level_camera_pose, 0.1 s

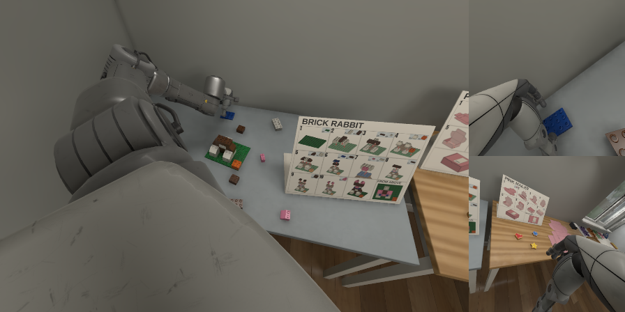R 657 411 -78, 0 100 0, 83 0 56, 104, tips 9 -10 133, 25 112 135, 7 113 135, -11 113 131. L -35 726 777, 0 100 0, -24 0 -97, 37, tips 13 -14 127, 16 -87 129, 6 -47 80, -11 -43 71. Base. Head 55 55. Camera 767, 0 82 57, 100 0 0
R664603230500600500583500556104t500500500i500500500m500500500r500500500 L491682444500600500476500403037t500500500i500500500m500500500r500500500 B500500500 E500500

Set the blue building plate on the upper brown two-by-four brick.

L491685444500600500476500403037i499499499
